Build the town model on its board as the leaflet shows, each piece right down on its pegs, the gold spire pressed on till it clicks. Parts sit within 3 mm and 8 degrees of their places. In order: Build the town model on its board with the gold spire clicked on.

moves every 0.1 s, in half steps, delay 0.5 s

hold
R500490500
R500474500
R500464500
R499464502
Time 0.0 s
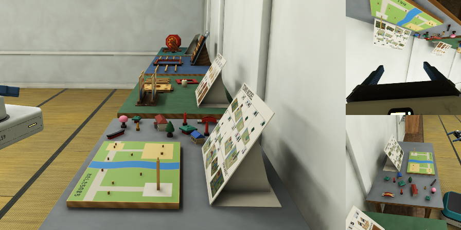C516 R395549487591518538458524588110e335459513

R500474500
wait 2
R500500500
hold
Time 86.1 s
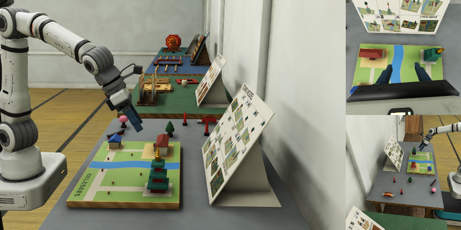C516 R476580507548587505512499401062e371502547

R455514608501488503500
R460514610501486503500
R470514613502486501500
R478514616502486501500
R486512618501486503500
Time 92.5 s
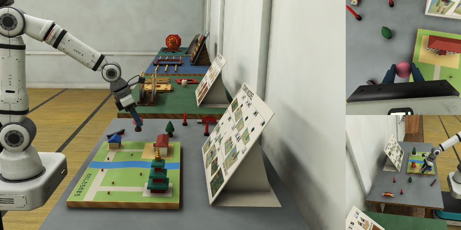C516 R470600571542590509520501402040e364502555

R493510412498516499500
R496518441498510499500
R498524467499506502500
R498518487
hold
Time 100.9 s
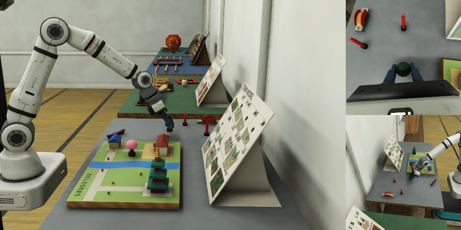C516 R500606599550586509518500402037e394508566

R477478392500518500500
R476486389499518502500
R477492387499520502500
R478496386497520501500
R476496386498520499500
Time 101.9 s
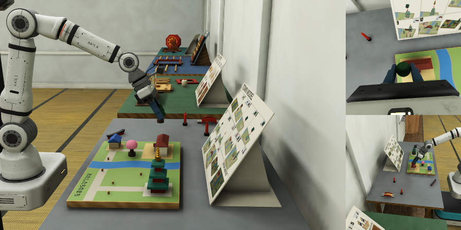C516 R492588556550587497493500400037e376503555

R477506387498520499500
R480512391500520500500
R480520398500518500500
R482530413499516502500
R484540430497512501500
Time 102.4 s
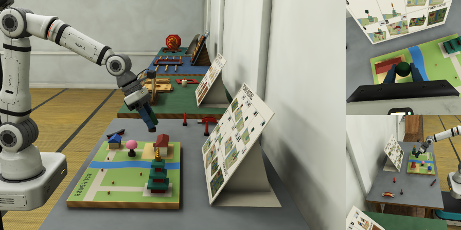C516 R486587528548587488476500403037e372502551

R490554451498508499500
R494562469500506500500
R499560486
R500548496
R500526500
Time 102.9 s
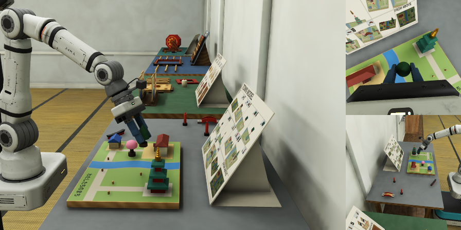C516 R480591501546587481461501408037e375503547

R499510502
hold
hold
hold
R500502500
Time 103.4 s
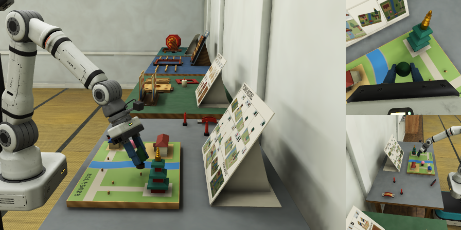C516 R479605494545587478456500410037e382505542

R502506501498500499500
R502508501
R502508501
R500508500
R500510500
R500510500
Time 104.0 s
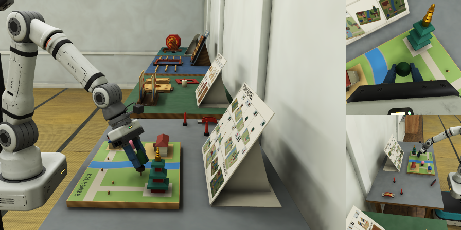C516 R479607494545587478456500410037e383505542

R500512500
R500512500
R500510500
hold
hold
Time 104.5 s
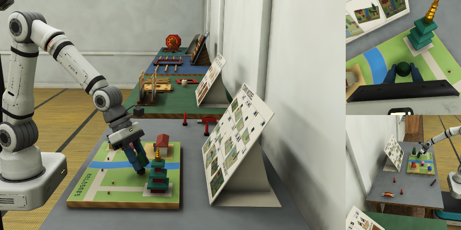C516 R479609494545586478456500410037e384505541

R500502500500500500515
hold
hold
hold
hold
hold
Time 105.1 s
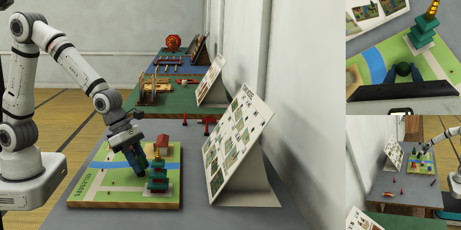C516 R479611494546586478456500410037e385506541

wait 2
R498478499
R498452499
R499426502
R502416505
R505418521500496500500
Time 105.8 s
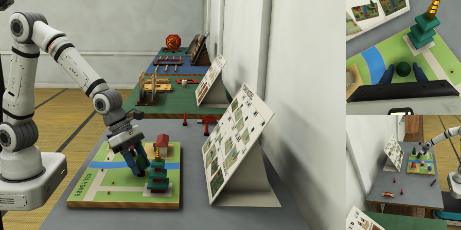C516 R479611494545586478456500410052e385506541

R510428540502492501481
R518452567502488501500
R526474590500486500500
R530492603500484500500
R532498609500482500500
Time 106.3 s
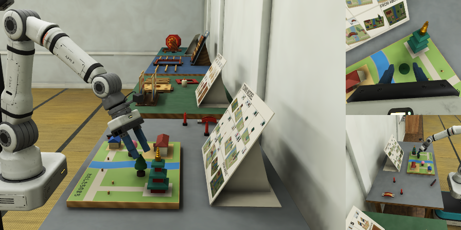C516 R479596495546586478457500410052e379504544

R531502610500482500500
R530502612501480498500
R530504612501480498500
R531504610502482501500
R533504611502482501500
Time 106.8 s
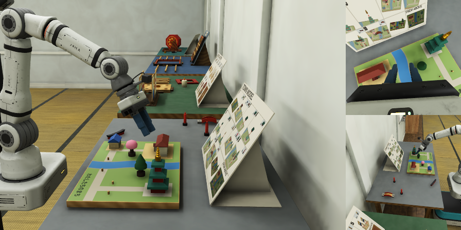C516 R486588518548587484469499405033e374503550

R533502611502480501500
R530502612501480498500
R530502612501482498500
R531504610500482500500
R533502611502480501500
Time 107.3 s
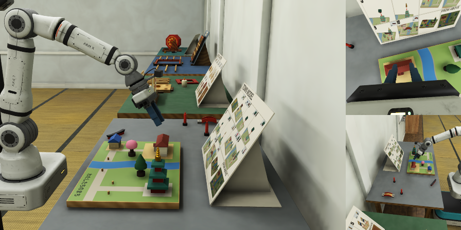C516 R492588543549587491483499401033e376503553

R531504610502480501500
R528502611501482498500
R530502612501482498500
R530502612501480498500
R531504610502480501500
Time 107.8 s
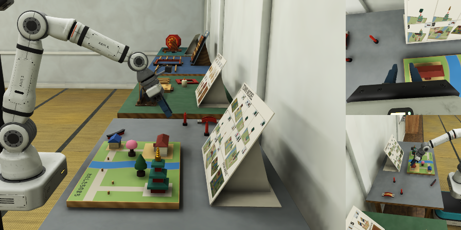C516 R500589572550587499499499400033e384505558

R529502609500482500500
R531502610500482500500
R528504611501480498500
R529506609503480499500
R527508606502482501500
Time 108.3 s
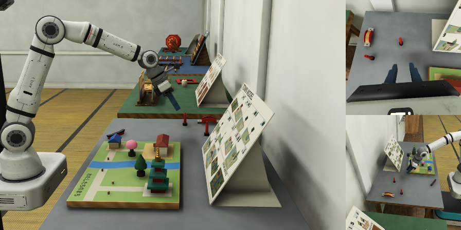C516 R508590600550586507516499401033e394508566

R524520589500486500500
R519534565501490498500
R510542535501494498500
R502540513
R500524500
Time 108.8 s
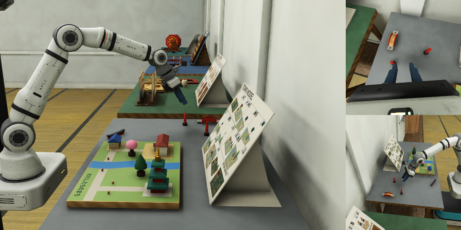C516 R516591631547587516533500406033e408518579

R499508497
hold
R500500500
R500502500
R500520500
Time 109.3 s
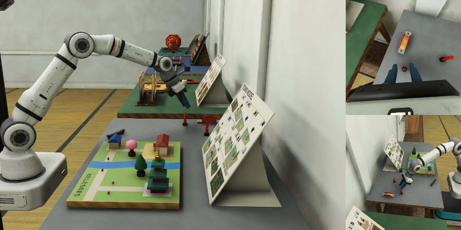C516 R518600640547587518538499407033e413523585

R499540502
R499556502
R500558500
R500552500
R500544500
R500526500
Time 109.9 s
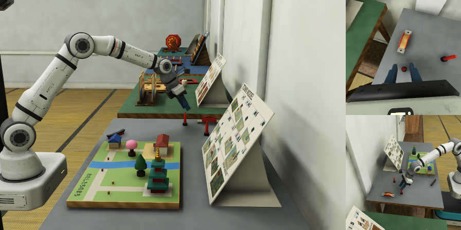C516 R518602640547586519538500407033e413523585

hold
hold
hold
R500500500500500500467
hold
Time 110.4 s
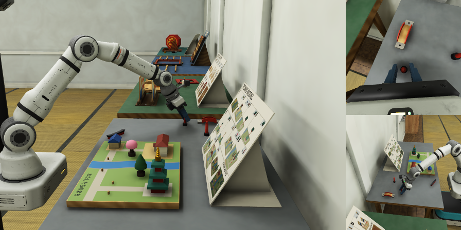C516 R518616640547586519538500407033e417526587

hold
hold
hold
hold
hold
hold
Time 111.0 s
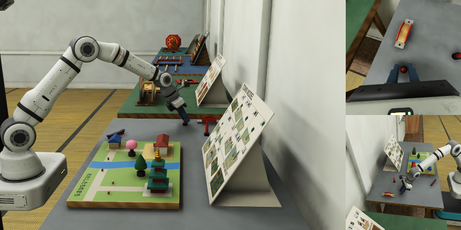C516 R518616640547586519538500407016e417527587

R500474500
R499450497
R494428485
R488426468502504501500
R480432446502508501500
R472446426500512500500
R467464407499514502500
